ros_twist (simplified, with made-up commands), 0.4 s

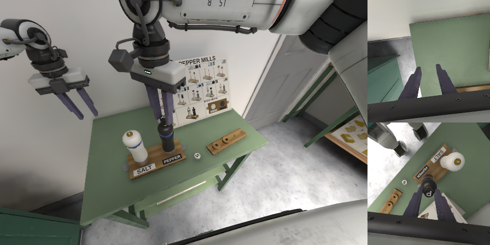R 428 -13 206, 1 0 -100, 69 72 0, 32. L 580 280 141, 0 0 -100, 21 -98 0, 40. Base. Camera 148 -17 469, 68 -14 -72, -21 -98 0

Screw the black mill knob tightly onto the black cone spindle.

right_twist: {linear: {x: 0.000, y: 0.001, z: 0.000}, angular: {x: 0.00, y: 0.00, z: 2.04}}
right_gripper: {position: 0.032}
left_twist: {linear: {x: 0.000, y: 0.000, z: 0.000}, angular: {x: 0.00, y: 0.00, z: 0.00}}
left_gripper: {position: 0.040}
cmd_vel: {linear: {x: 0.000, y: 0.000}, angular: {z: 0.000}}
